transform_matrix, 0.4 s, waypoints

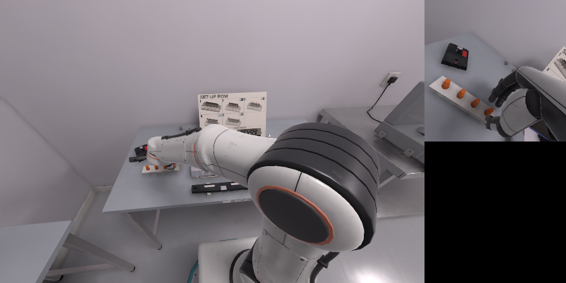R 526 299 873, 8 0 -100, 100 0 8, 31, tips 21 41 177, 34 93 178, 9 93 178, -14 57 94, -30 56 84. Base. Head -6 42. Camera 24 149 1457, 74 -8 -67, -10 -99 0
matrix: -0.003 0.996 0.085 0.526 1.000 0.002 0.005 0.299 0.005 0.085 -0.996 0.873; gripper: 0.031; thumb: 0.021 0.041 0.177; index: 0.034 0.093 0.178; middle: 0.009 0.093 0.178; ring: -0.014 0.057 0.094; little: -0.030 0.056 0.084
base: 0.000 0.000 0.000
head: -0.104 0.733

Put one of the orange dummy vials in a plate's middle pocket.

matrix: -0.003 0.996 0.085 0.526 1.000 0.002 0.005 0.299 0.005 0.085 -0.996 0.863; gripper: 0.015; thumb: 0.021 0.049 0.177; index: 0.034 0.085 0.178; middle: 0.009 0.085 0.178; ring: -0.014 0.057 0.093
